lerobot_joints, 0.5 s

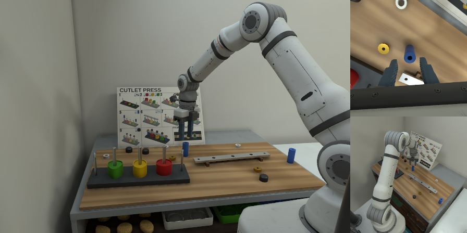R joints -21 38 91 1 51 -12, 609 210 105, 0 1 -100, 54 -84 -1, 42. Torso joints 511. Base. Camera -292 488 469, 93 -24 -29, -24 -97 3
{"j1.pos": -20.8, "j2.pos": 38.1, "j3.pos": 91.0, "j4.pos": 0.6, "j5.pos": 51.0, "j6.pos": -12.1, "grip.pos": 38, "t1.pos": 510.8, "forward.pos": 0.0, "left.pos": 0.0, "turn_left.pos": 0.0}

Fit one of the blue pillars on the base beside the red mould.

{"j1.pos": -20.7, "j2.pos": 38.8, "j3.pos": 91.1, "j4.pos": 0.2, "j5.pos": 50.1, "j6.pos": -11.8, "grip.pos": 38, "t1.pos": 510.6, "forward.pos": 0.1, "left.pos": 0.0, "turn_left.pos": 0.0}
